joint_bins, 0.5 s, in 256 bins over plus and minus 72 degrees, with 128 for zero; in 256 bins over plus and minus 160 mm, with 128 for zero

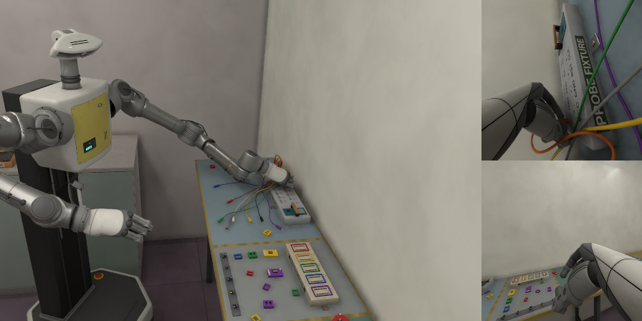R joints 26 115 -51 113 -118 -15 -99, 537 -419 281, 43 60 -67, 90 -22 38, 8, tips 17 33 122, 19 68 124, 7 46 80, -11 44 71. L joints 40 42 -51 70 -6 -45 23, 824 405 46, 40 67 -62, -89 45 -9, 0, tips 18 -39 122, 19 -61 123, 7 -47 72, -11 -44 65. Torso joints 748. Base. Camera 967 -1196 901, -21 88 -42, 97 25 5

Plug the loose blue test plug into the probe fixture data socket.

128 128 128 128 128 128 129 20 128 128 128 128 128 128 128 128 128 128 128 128 132 137 129 156 150 108 120 15 127 132 129 128 124 129 128 128 132 128 128 131 127 128 128 128
